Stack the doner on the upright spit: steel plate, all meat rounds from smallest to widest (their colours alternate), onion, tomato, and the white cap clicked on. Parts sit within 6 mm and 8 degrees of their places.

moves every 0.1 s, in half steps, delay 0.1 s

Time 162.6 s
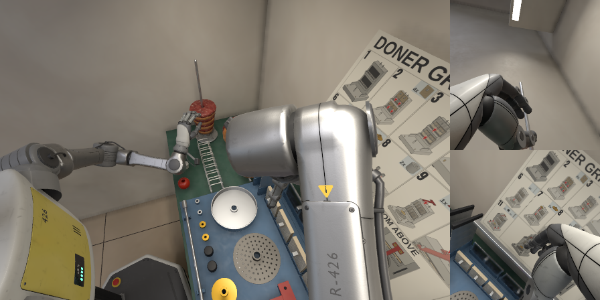C548 R532595309500600500589500546104t509490633i525612635m507613635r489613631e514581219 L466659437547514587516596476029t515472634i525427635m507427635r488426631e359676406

L544490453468502480500
L543496451469500478500
L543504446469500478500e573532447
L545516440468500480500e571528441
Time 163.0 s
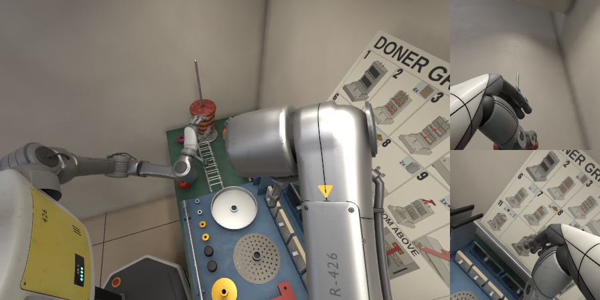C548 R532595309500600500589500546104t509490633i525612635m507613635r489613631e514581219 L476658427551527581530583453029t515472634i525427635m507427636r488426631e374684396

L543530435469498481500e568530430
L541540429469496478500e564530421
L540546428468496480500e558526420
L538546432468498480500e552520422
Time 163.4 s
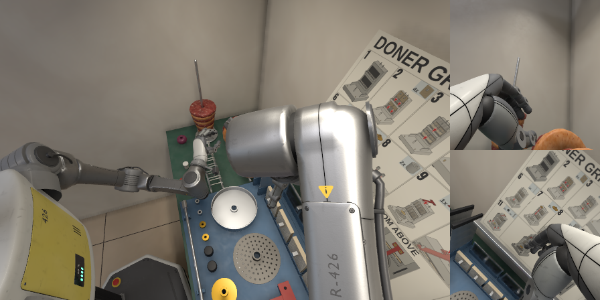C548 R532595309500600500589500546104t509490633i525612635m507613635r489613631e514581219 L486666412555538574543564436029t515472634i525427635m507427636r488426631e388691381

L537544438468498480500e546514425
L535542441469496478500e542508427
L534538446469498478500
L531532456469498481500
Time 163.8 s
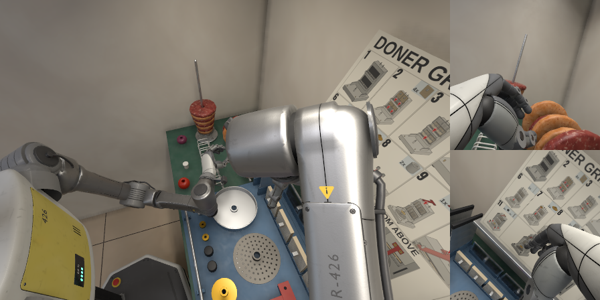C548 R532595308500600500589500546104t509490633i525612635m507613635r489613631e514581219 L495676398560545566553540425029t515472634i525427635m507427636r488426631e398694364

L527526464475498484500
L515516476483500489500
L505506491
L498500499498500499500
